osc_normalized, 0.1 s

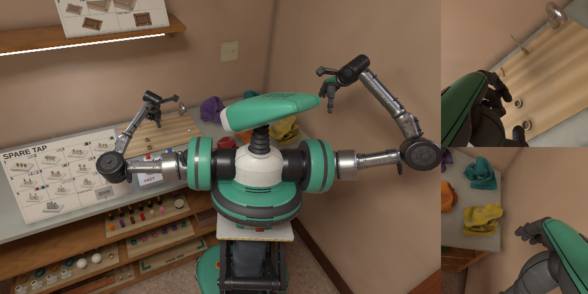R 301 -282 387, 0 0 -100, 100 0 0, 96, tips 15 -12 123, 21 106 124, 4 106 125, -13 107 122, -28 104 102. L 422 455 176, -3 0 -100, -91 -41 2, 23, tips 17 -21 107, 16 -74 108, 6 -44 75, -10 -40 66, -21 -39 60. Base. Camera -600 114 920, 75 2 -66, 3 -100 0

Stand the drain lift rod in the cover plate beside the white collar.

[0.000, 0.000, 0.000, 0.000, 0.000, 0.000, -1.00, 0.000, 0.000, 0.000, 0.000, 0.000, 0.000, 0.000, 0.000, 0.000, 0.000, 0.000, 0.000, 0.000, 0.000, 0.000, 0.133, 0.036, -0.004, 0.000, 0.001, 0.016, 0.77, 0.001, -0.012, 0.002, 0.002, 0.025, 0.002, 0.000, 0.000, 0.000, 0.000, 0.000, 0.000, 0.000, 0.000, 0.000, 0.000, 0.000, 0.000]
